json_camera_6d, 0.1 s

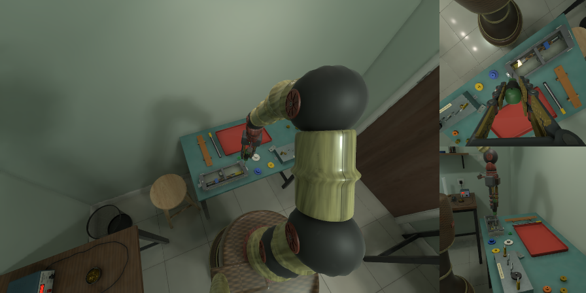R 151 45 909, 0 56 83, -98 -16 11, 31. Base. Camera 1745, 0 -55 -83
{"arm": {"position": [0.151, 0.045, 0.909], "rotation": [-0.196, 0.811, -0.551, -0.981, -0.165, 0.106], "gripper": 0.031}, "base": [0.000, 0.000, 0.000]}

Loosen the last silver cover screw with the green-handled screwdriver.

{"arm": {"position": [0.156, 0.047, 0.911], "rotation": [0.346, 0.776, -0.528, -0.938, 0.284, -0.197], "gripper": 0.000}, "base": [0.000, 0.000, 0.000]}
